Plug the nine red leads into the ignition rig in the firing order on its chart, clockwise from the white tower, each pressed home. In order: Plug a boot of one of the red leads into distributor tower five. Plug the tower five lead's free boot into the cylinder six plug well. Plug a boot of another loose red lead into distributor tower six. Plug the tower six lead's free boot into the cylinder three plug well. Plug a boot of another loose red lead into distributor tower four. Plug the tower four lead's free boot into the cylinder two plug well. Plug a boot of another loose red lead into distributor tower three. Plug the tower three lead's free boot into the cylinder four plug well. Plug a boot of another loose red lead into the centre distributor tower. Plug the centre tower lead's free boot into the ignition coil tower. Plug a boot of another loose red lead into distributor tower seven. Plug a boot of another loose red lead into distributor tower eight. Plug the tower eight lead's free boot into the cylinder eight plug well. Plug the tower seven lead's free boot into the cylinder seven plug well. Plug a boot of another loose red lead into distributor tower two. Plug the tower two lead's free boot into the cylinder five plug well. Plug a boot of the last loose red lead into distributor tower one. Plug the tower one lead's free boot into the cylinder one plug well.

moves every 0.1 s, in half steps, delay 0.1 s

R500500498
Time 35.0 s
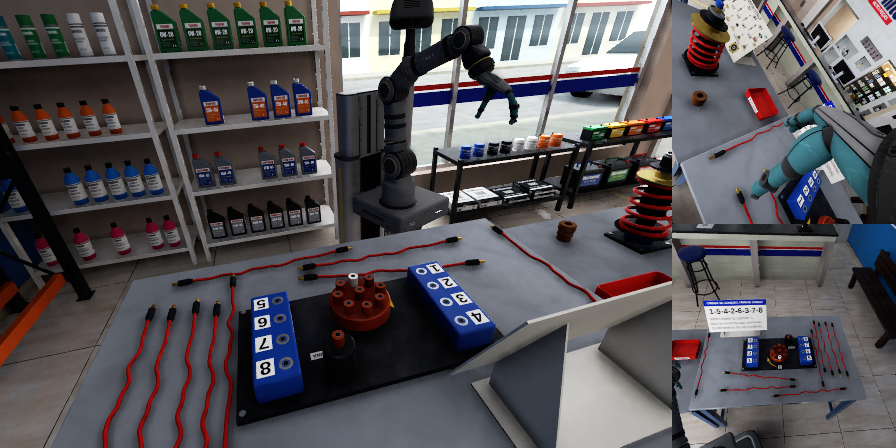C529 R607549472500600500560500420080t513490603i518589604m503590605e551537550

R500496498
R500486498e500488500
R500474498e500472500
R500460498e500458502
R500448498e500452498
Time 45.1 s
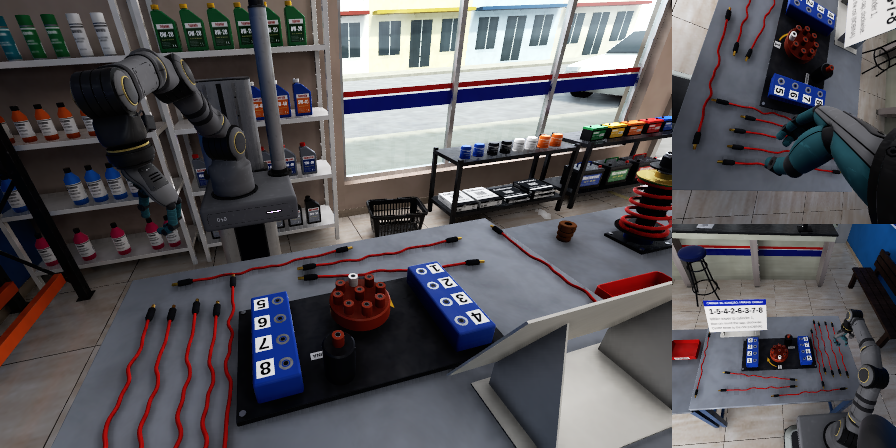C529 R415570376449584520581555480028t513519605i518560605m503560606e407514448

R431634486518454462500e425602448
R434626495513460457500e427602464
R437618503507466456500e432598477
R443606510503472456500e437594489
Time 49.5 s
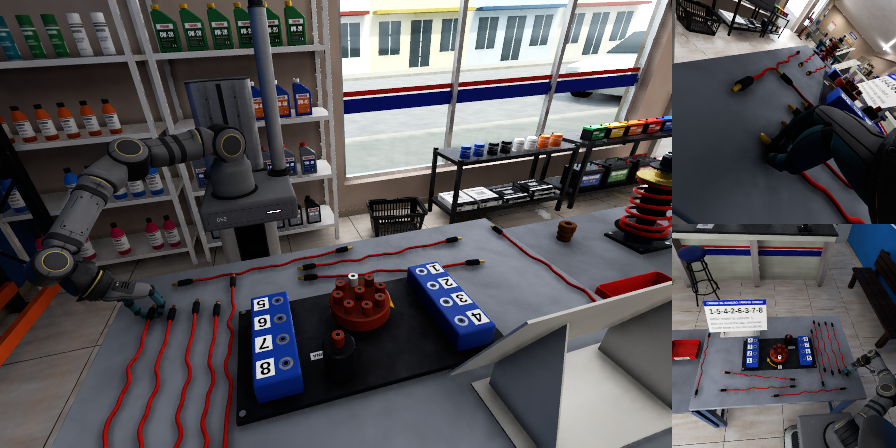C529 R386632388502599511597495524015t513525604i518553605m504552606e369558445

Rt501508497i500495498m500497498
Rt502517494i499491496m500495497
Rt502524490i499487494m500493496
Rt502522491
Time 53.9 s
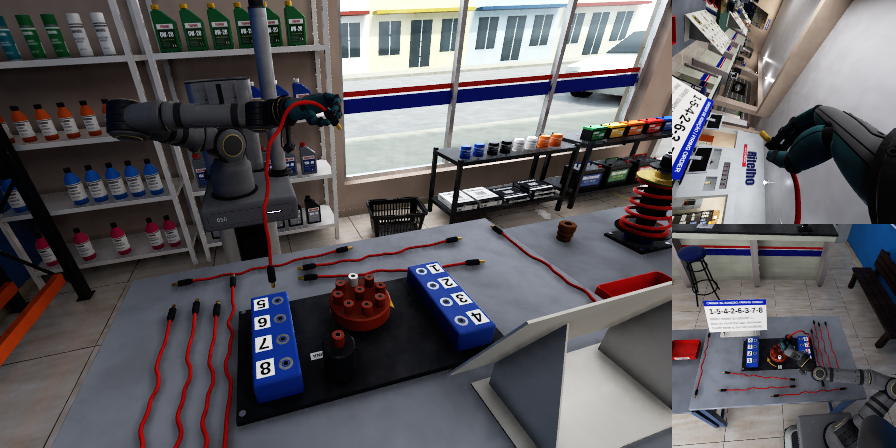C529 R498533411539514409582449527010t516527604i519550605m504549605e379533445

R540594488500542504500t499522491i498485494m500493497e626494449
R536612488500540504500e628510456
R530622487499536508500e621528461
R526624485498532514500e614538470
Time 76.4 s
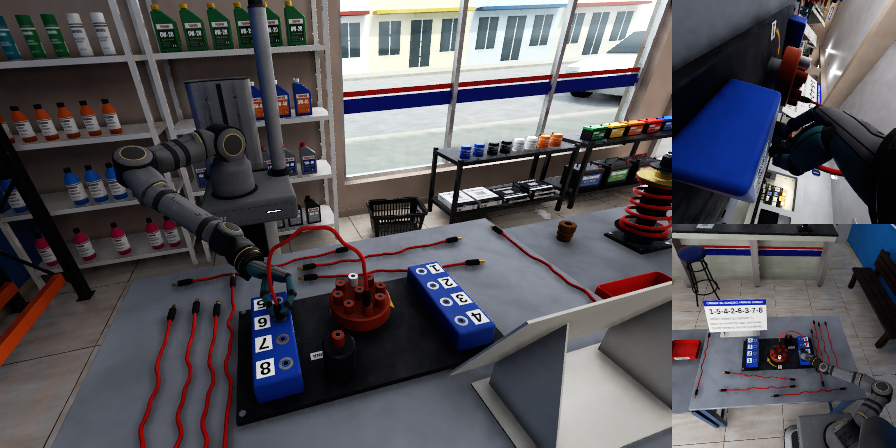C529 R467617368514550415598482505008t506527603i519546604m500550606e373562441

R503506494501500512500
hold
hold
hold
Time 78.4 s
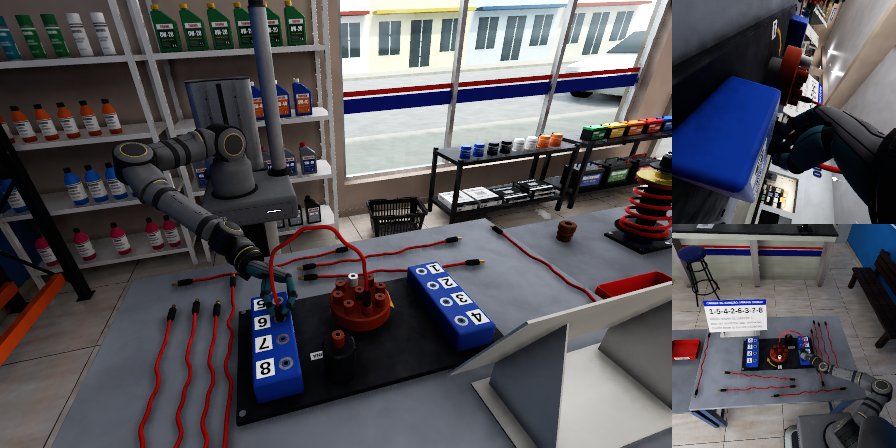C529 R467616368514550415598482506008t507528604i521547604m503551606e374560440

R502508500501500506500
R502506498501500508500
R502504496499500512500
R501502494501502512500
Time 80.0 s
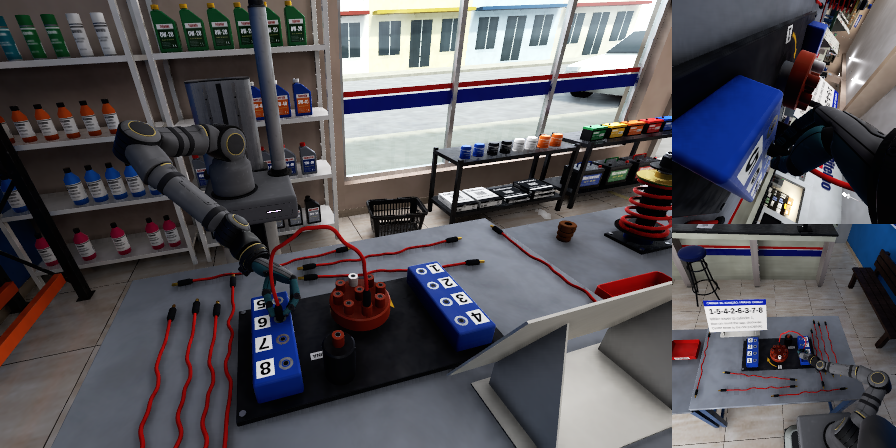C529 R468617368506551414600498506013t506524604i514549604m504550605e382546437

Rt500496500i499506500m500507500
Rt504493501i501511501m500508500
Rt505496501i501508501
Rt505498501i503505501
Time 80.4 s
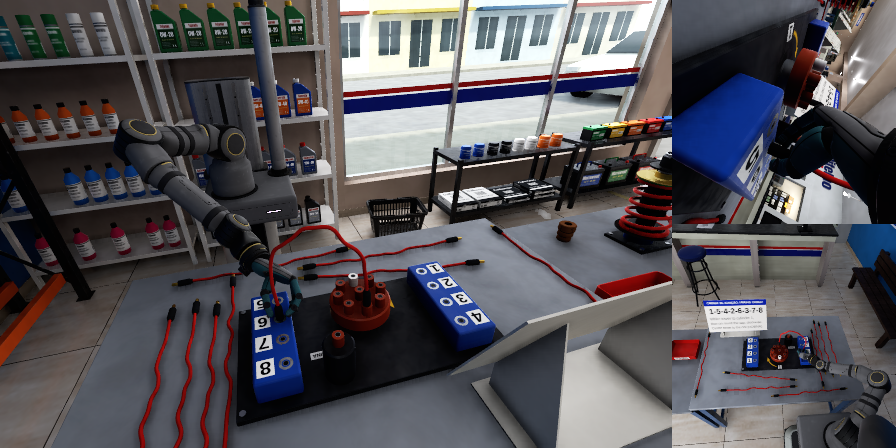C529 R467617367505551414600499505026t508519604i514557605m503558605e383546437

R500496504
R498484520t502501500i502500500
R498468538i501500500
R496450554e487448529
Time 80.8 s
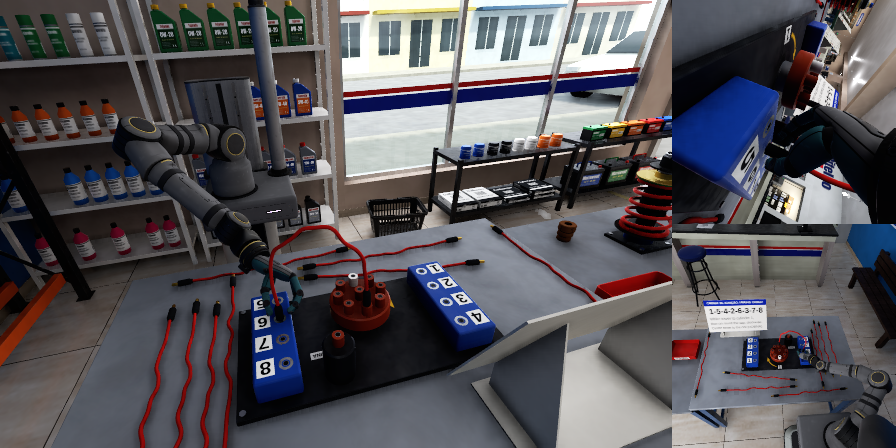C529 R467615370505551414600499505028t512519605i517559605m504560605e383544437

R496440558
R496444556
R497452546
R499470528
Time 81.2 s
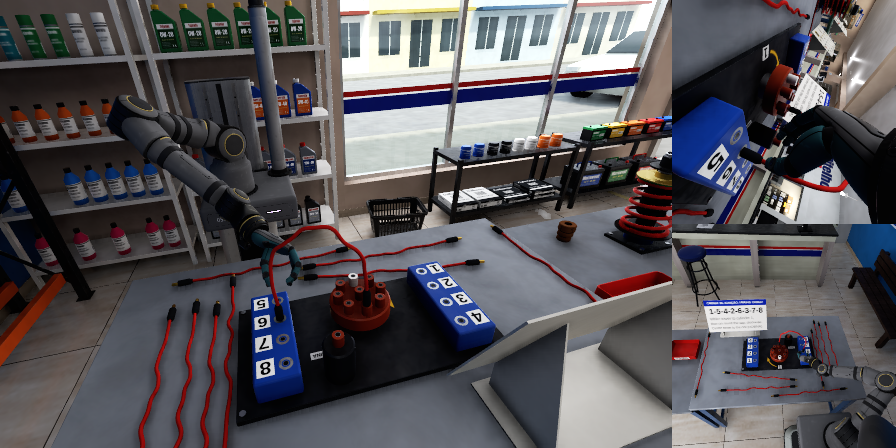C529 R467605380505551414600499505028t512519604i517559605m504560605e381534443

hold
hold
hold
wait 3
R496478516
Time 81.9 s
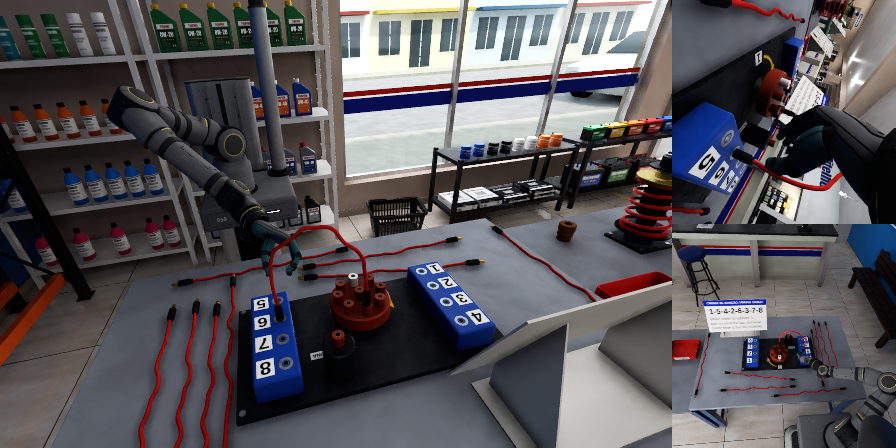C529 R467602382505551414600499505028t512519604i517559605m504560605e381529446

R494456534
R491428547
R491410545e497426582
R492400535
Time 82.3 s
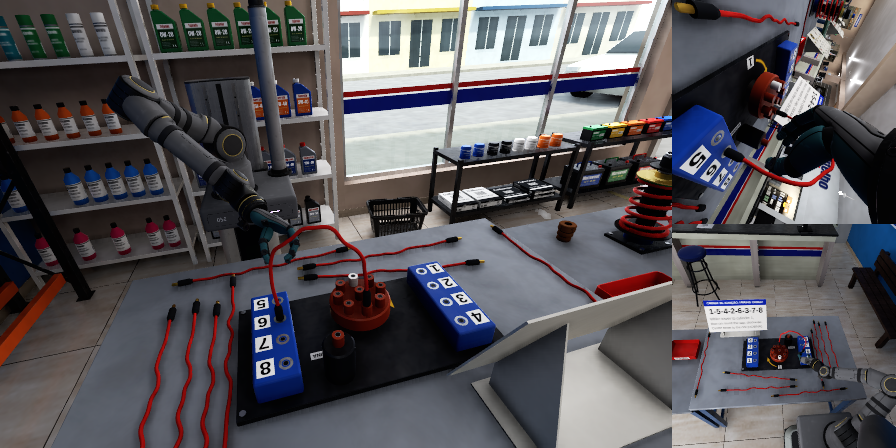C529 R466595387505551414600498505028t512519604i517559605m504560605e381522452

R495394524
R494390519
R494390521
R492396521
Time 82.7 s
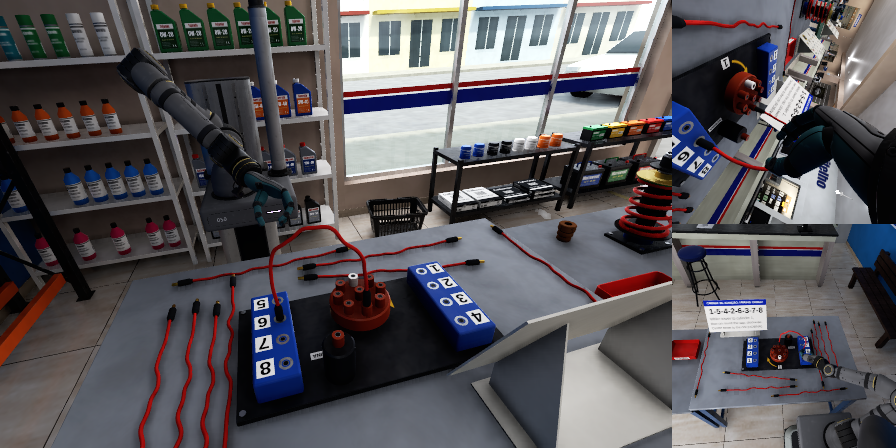C529 R464575393505552414600499505028t512519604i517559605m504560605e382509471

R494404515
R495418508
R498436504
R498462502
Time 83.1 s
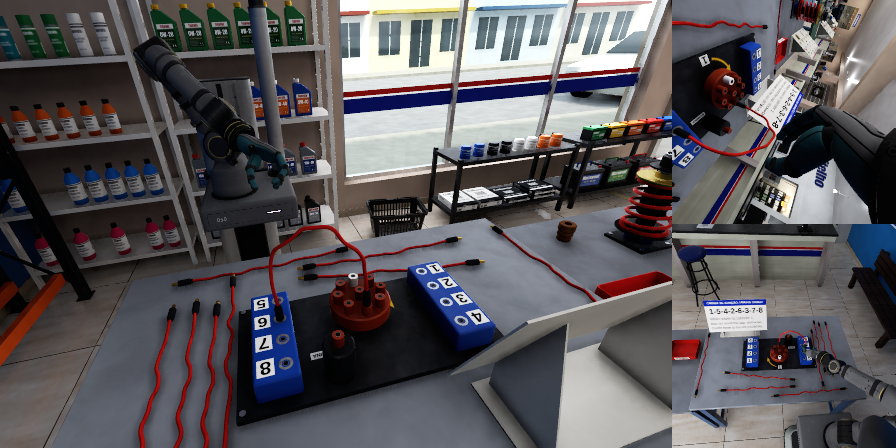C529 R463557397505552414600499505028t512519604i517559605m504560605e384503487

hold
R500496498
hold
hold
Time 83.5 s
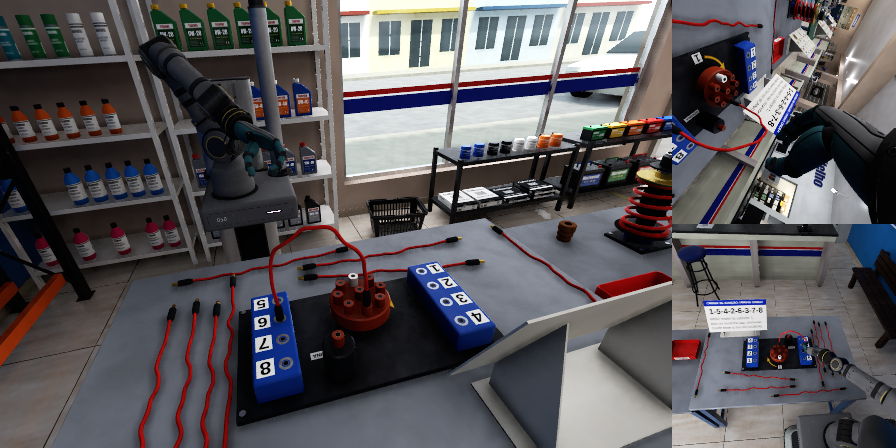C529 R463553397505551414600499505028t512519604i517559605m504560605e385503490

hold
hold
R498500498
R498498496
hold
R498500498
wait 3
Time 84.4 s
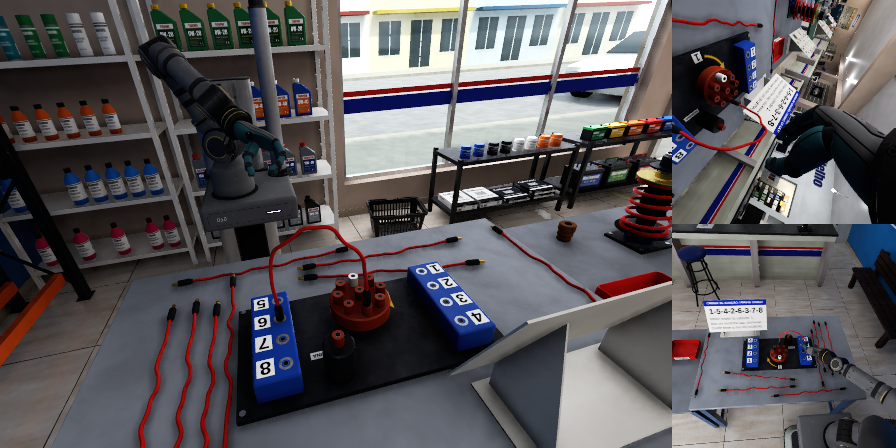C529 R463553397505551414600499505028t512519604i517559605m504560605e385503490

B504501500
B515506500
R501500494502500500500 B525511500
B528512501
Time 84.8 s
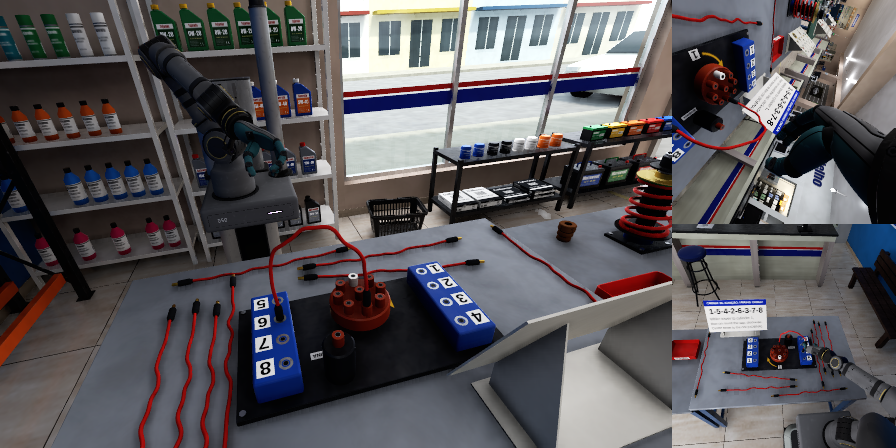C529 R465552394505551414600498505028t512519604i517559605m504560605e387503488

B519508501
hold
R493496507
hold
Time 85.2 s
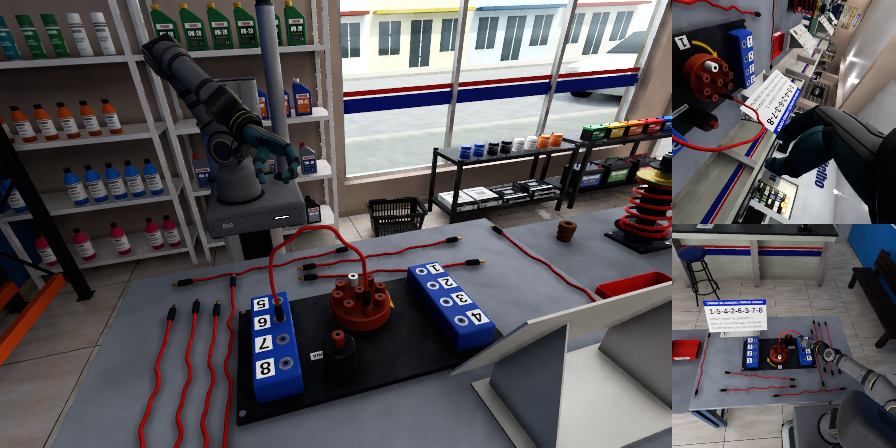C529 R470553387505552415600499505028t512519604i517559605m504560605e392503481

hold
hold
hold
hold
hold
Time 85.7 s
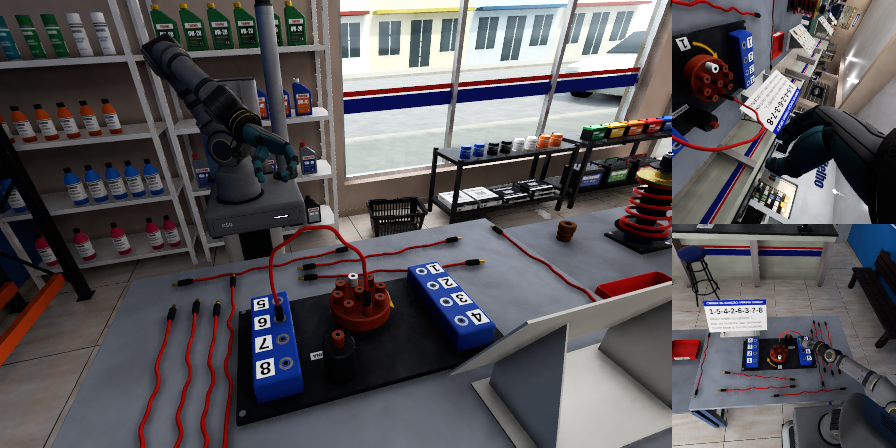C529 R470552388505552415600499505028t512519604i517559605m504560605e392503481

R502498498500498500500
R506496499502494500500
R512494497504490498500
R516494498506486499500
R522496498508482499500
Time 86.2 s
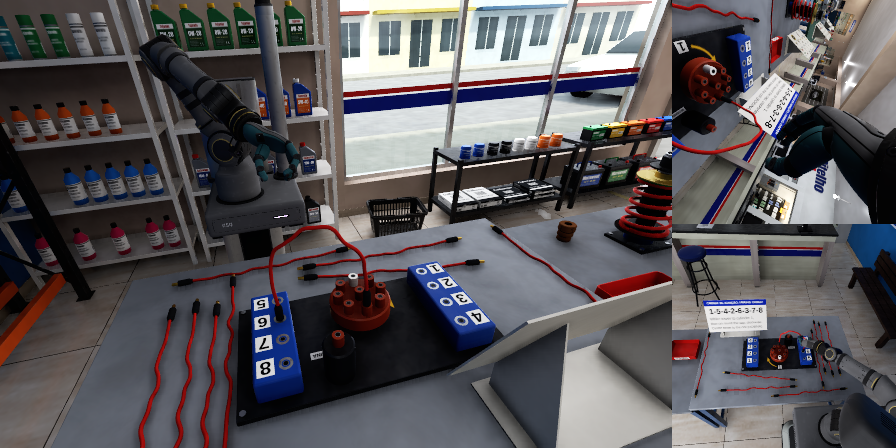C529 R471552388509553416600498510028t512519604i517559605m504560605e391503480

R524498499510476501500
R528504497512472501500
R532512498514468504500
R536522500518466504500
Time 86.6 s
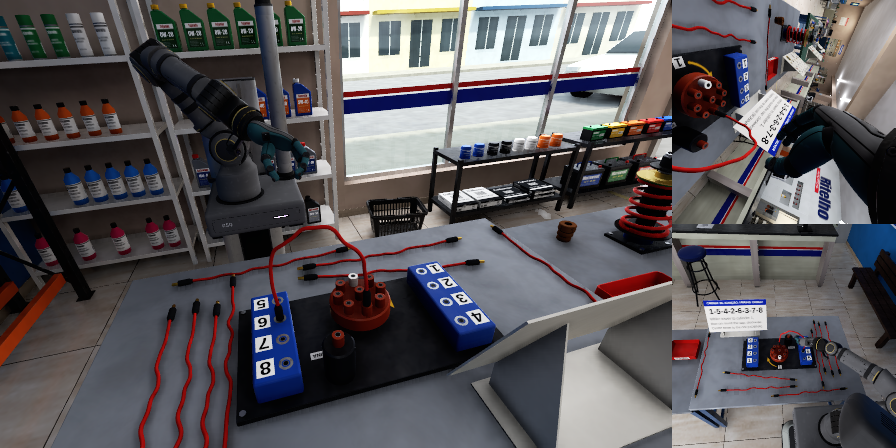C529 R477552388521558422597498525028t512519604i517559605m504560605e389506472

R538534502519462506500
R540548506521458510500
R541564511523454515500
R543580515524452517500
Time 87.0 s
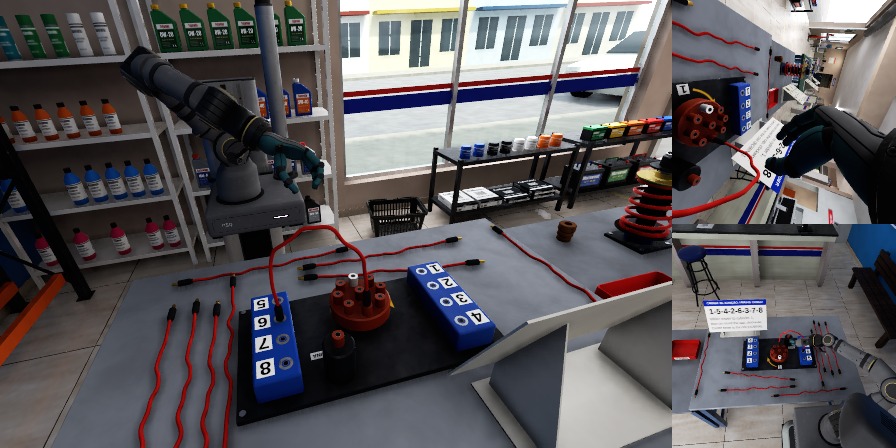C529 R485560389536569437588498548028t512519604i517559605m504560605e389510459

R542596523526450521500
R539608530525448525500
R532614540525446531500e577540422
R525618547523446533500e590536433
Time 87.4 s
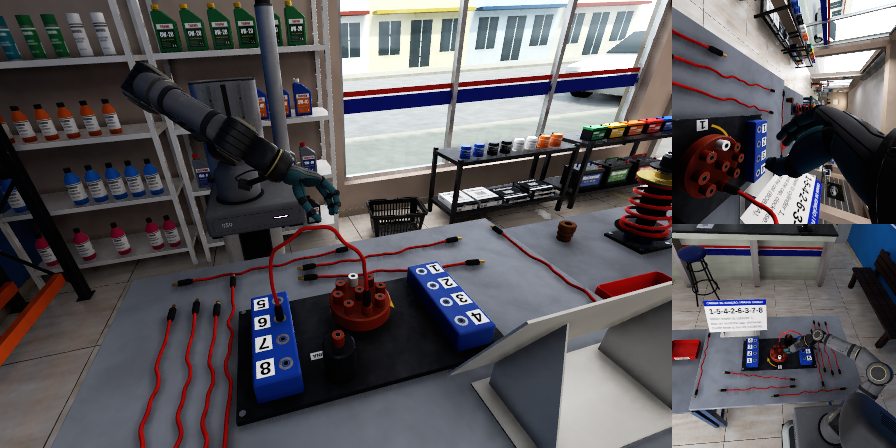C529 R492579395542583463568499574028t512519604i517559605m504560605e397518441

R516616552522446537500e597534444
R508612553520446538500e600538453
R500604552518448540500e602536465
R493594548514450538500e599534479
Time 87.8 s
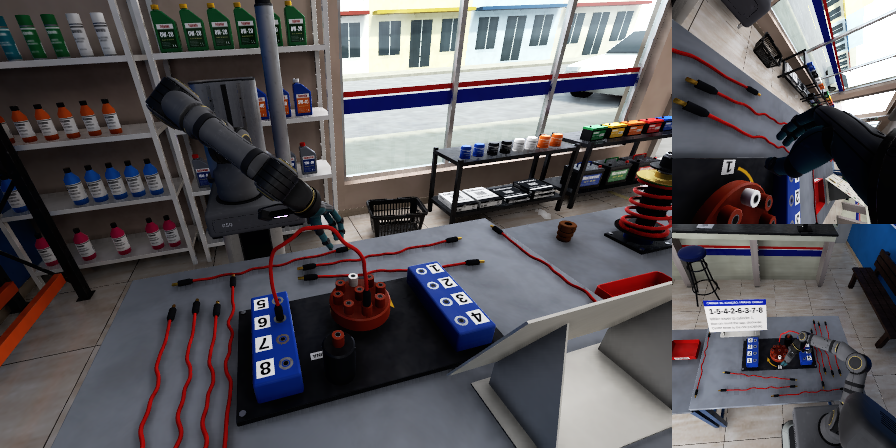C529 R495601405530595489538499593028t512519604i517559605m504560605e414525430

R487580543510454537500e594532488
R484564536508458535500e587530497
R483552530506462533500e578526502
R483540524505466531500e570522508
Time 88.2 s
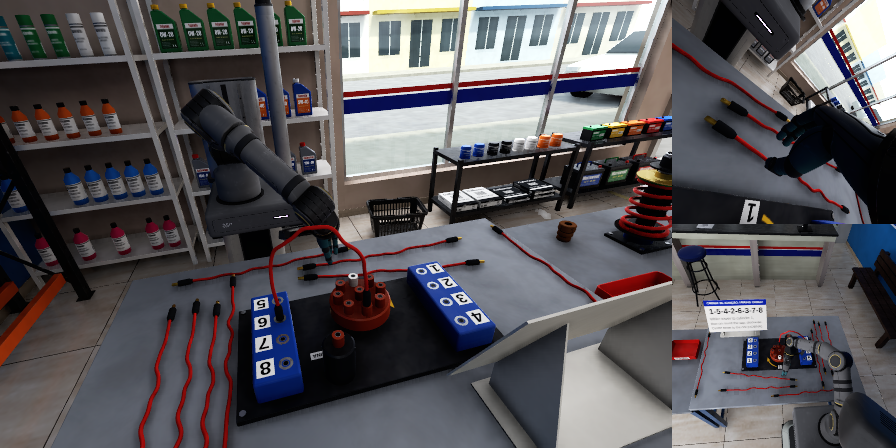C529 R492616413508600501509498600028t512519604i517559605m504560605e432531427

R484530518503472526500e557520508
R487520513502478520500e543516509
R491512507500486514500e531510507
R496506504499492508500
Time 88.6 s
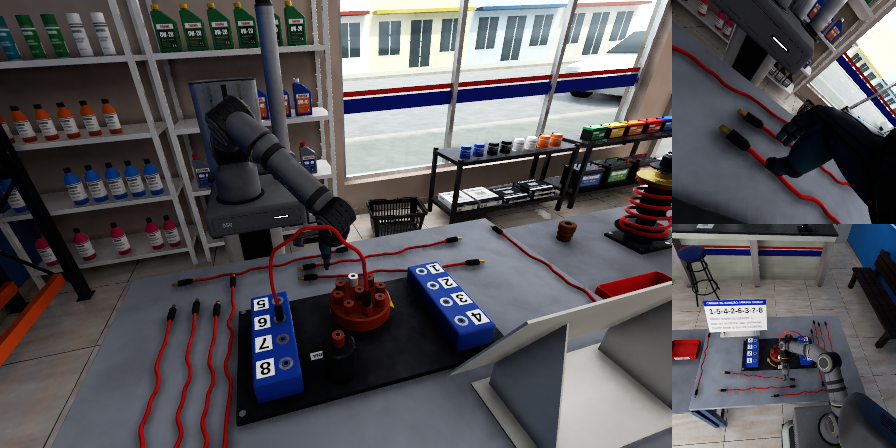C529 R489621417492600503492496600028t512519604i517559605m504560605e443535428

R496502502
hold
R498498500
hold
hold
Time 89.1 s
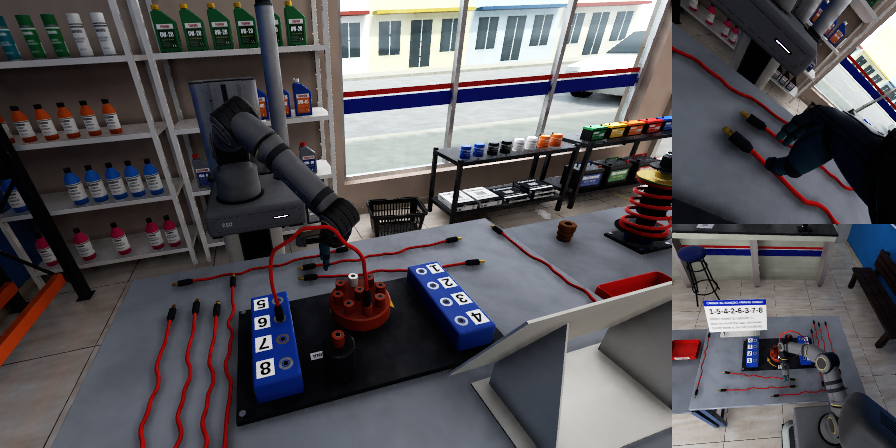C529 R488622417489599503490496599028t512519604i517559605m504560605e445536429

hold
hold
R498498502
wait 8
R480512498
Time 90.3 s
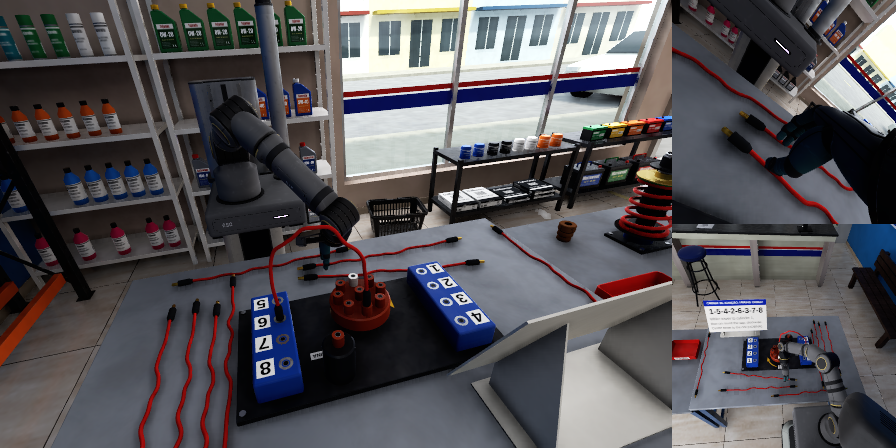C529 R488622417489599503490496599028t512519604i517559605m504560605e445535429

R462524494
R451536491502502500500
R451542493
R462542494
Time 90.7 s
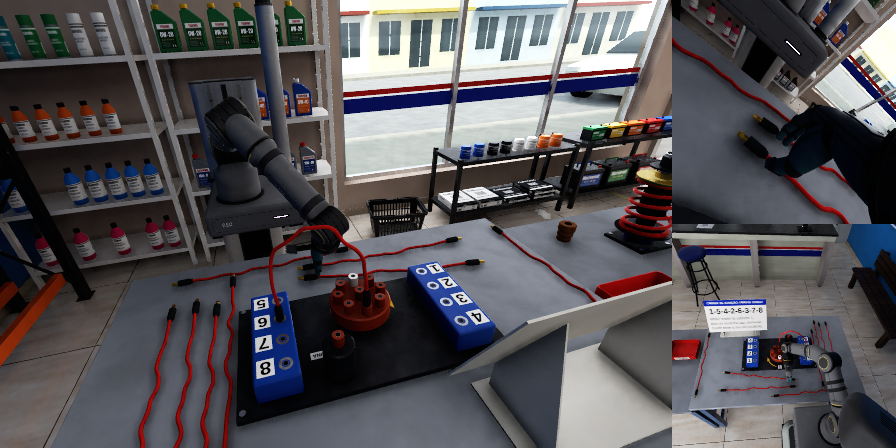C529 R482627416489599504491495599028t512519604i517559605m504560605e443536427

R476536497
R488522499
hold
Rt501500500
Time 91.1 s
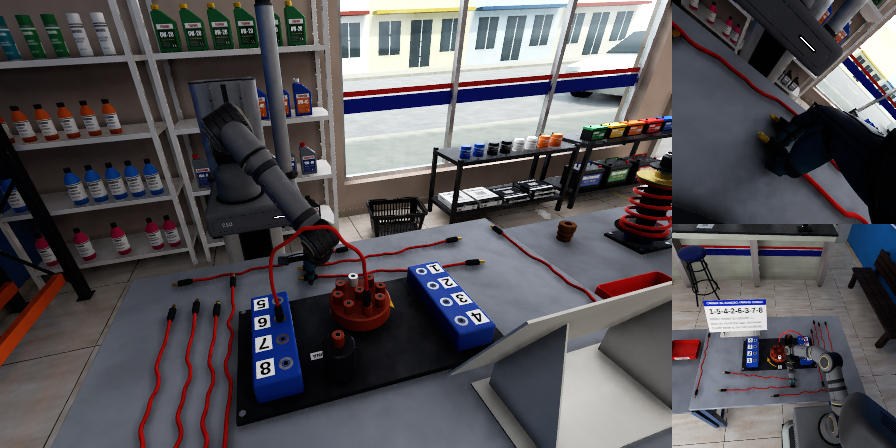C529 R478632415489599504491496599028t512519604i517559605m504560605e441538426

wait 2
R498502500
Rt502502500i500498500m500497500
R498500500t501504500i500495500m500495500
Rm500495500
Rt501504500i500495500m500495500
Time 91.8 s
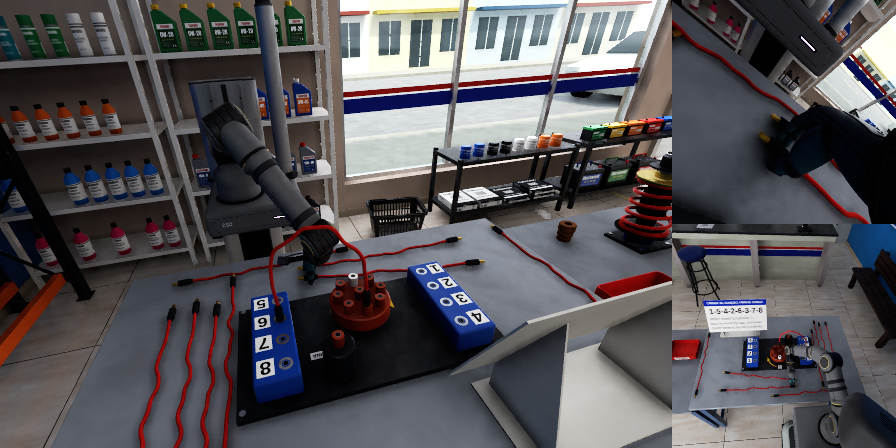C529 R478632415489599503491496599024t512520604i517557605m504557605e441538426

Rt501503500i500495500m500495500
Rt500503500i500495500m500495500
R500500500t500503500i500495500m500495500
Rt500501500
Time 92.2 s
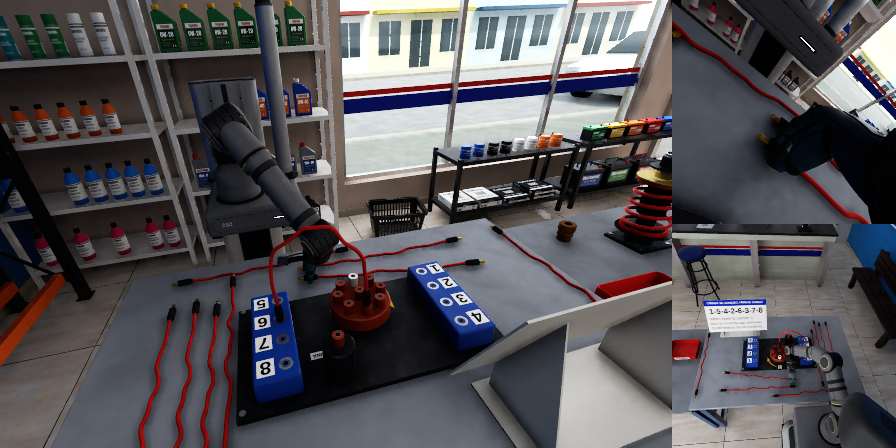C529 R478632416489599504491495599015t513524604i517551605m504552605e441538426

Rt501508498i500495498m500498499
Rt502517494i500490495m500496497
Rt503524491i499486494m500494497
Rm500494497
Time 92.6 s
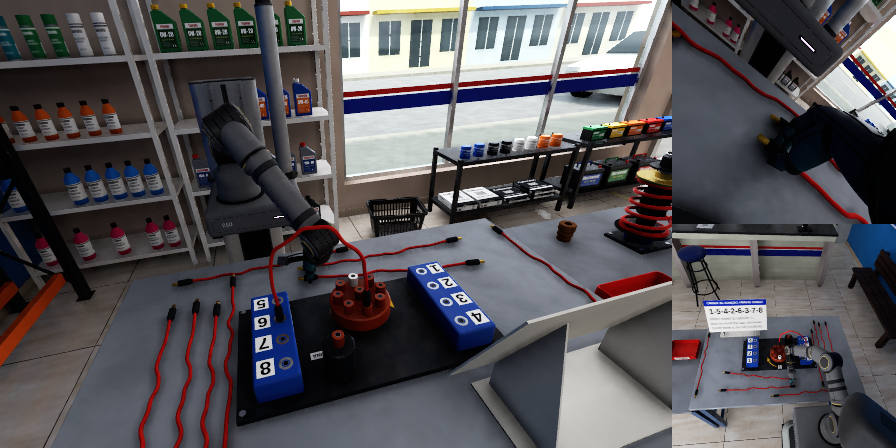C529 R478632416489599504491495599011t513525604i518549605m504550605e441538426

Ri499486494m500493497
Rt502521492i500485494
hold
hold
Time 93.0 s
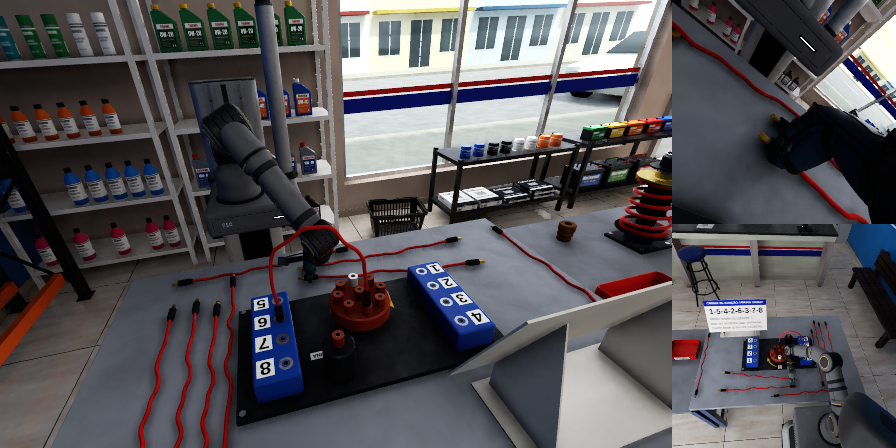C529 R478632416489599504491495599010t513527604i516550605m503549605e441538426

R500474502490500497500
R502450504481500494500
R505428507471502489500
R507422507465502486500
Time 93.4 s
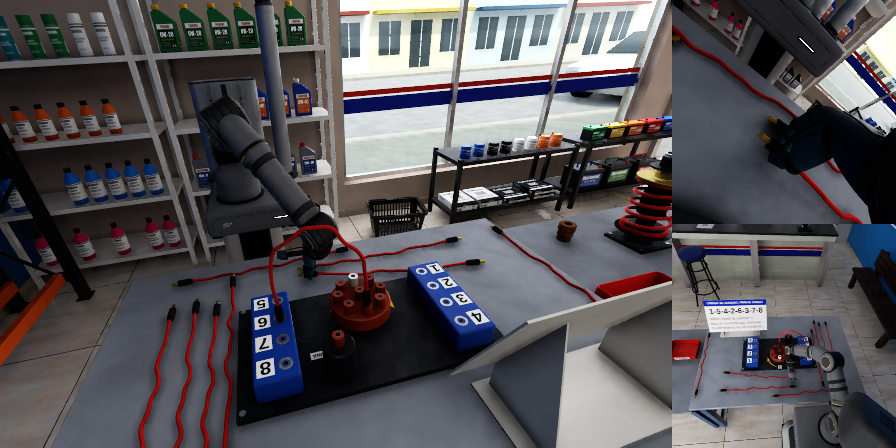C529 R478628416491600498491501600010t513527604i517549605m503549605e439533428

R511424507464504484500
R513428507462504482500
R515434508462504480500
R515436508464504478500
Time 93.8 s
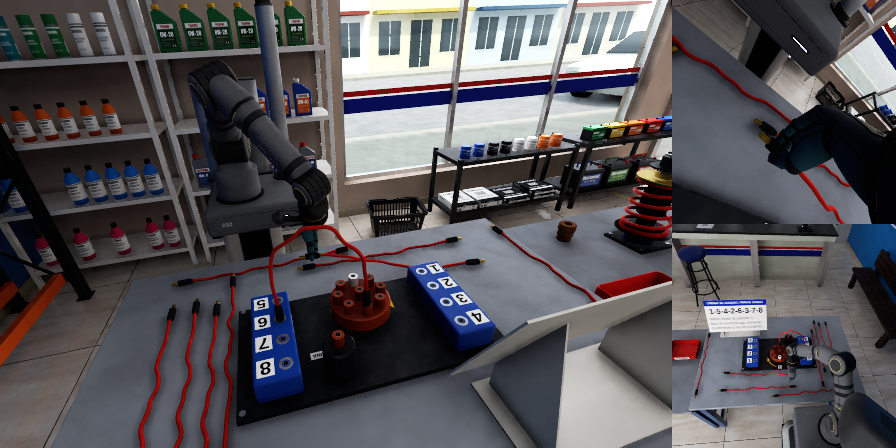C529 R481614416500597475494525597010t513527604i517549605m503549605e434516439

R515440508464506478500
R515442506466508478500
R517442506466510476500
R517442506466510476500
